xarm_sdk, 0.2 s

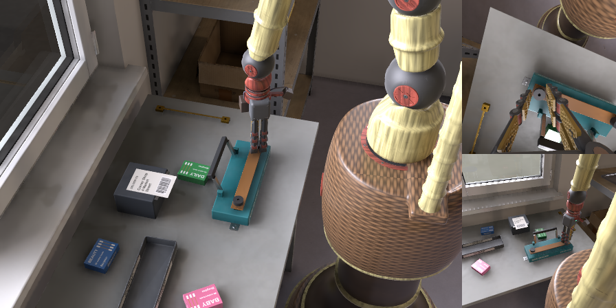R 392 -129 824, 0 0 -100, -33 94 0, 34. Camera 233 1126 2098, 13 -68 -72, -99 -17 -1
arm.set_servo_cartesian([392.2, -128.6, 823.9, -180.0, -0.1, -160.8])
arm.set_gripper_position(220)

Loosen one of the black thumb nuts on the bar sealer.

arm.set_servo_cartesian([392.4, -128.1, 824.0, -180.0, -0.2, -193.1])
